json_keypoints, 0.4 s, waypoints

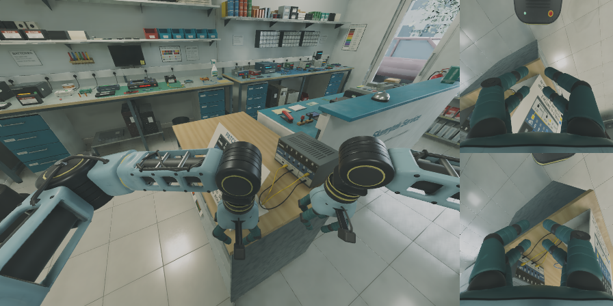R 367 -220 1081, 11 -2 -99, 18 98 0, 19, tips 19 -17 131, 19 18 131, -19 17 131, -19 -17 131. L 331 -11 1082, 5 0 -100, 0 100 0, 23, tips 18 20 131, 19 -20 131, -19 -19 131, -19 19 131. Base. Camera 139 0 1469, 80 2 -60, 2 -100 0
{"right": {"points": [354.7, -217.9, 1200.6, 364.0, -239.4, 1081.3, 370.9, -201.1, 1081.3], "thumb": [18.6, -17.5, 130.8], "index": [18.6, 17.7, 131.3], "middle": [-18.6, 17.5, 131.0], "ring": [-18.6, -17.2, 131.0]}, "left": {"points": [324.9, -11.3, 1202.0, 331.1, 10.3, 1082.2, 331.2, -33.0, 1082.2], "thumb": [18.1, 19.7, 130.6], "index": [18.6, -19.8, 131.5], "middle": [-18.6, -19.1, 131.4], "ring": [-18.6, 18.9, 130.6]}, "base": [0.0, 0.0, 0.000]}

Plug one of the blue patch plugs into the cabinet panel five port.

{"right": {"points": [355.4, -216.8, 1200.7, 364.6, -238.4, 1081.4, 371.5, -200.0, 1081.3], "index": [18.6, 17.6, 131.3], "middle": [-18.6, 18.3, 131.2], "ring": [-18.6, -17.1, 131.1]}, "left": {"points": [325.7, -9.8, 1202.0, 331.5, 11.6, 1082.0, 331.9, -32.2, 1082.2], "middle": [-18.6, -19.0, 131.5], "ring": [-18.6, 18.5, 130.5]}, "base": [-7.6, 105.4, -0.156]}
